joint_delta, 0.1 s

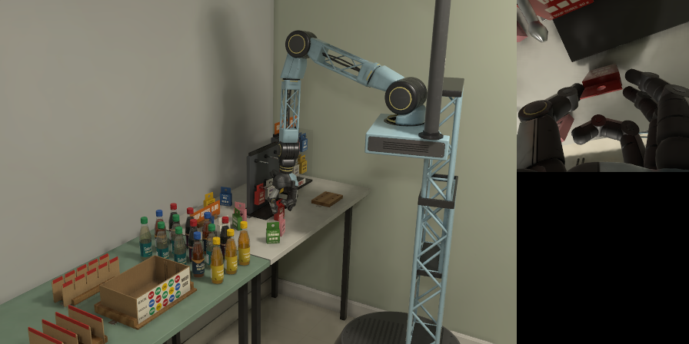R joints 13 65 9 117 46 -9 69, 579 -40 860, 8 1 -100, -57 -82 -5, 61, tips 0 -41 175, 30 43 178, 0 44 178, -30 -25 119. Torso joints 783. Base. Camera -191 2467 1901, 32 -90 -31, -94 -33 0

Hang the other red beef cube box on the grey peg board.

R590522583527420399527501t500500500i500500500m500500500r500500500 B500500500
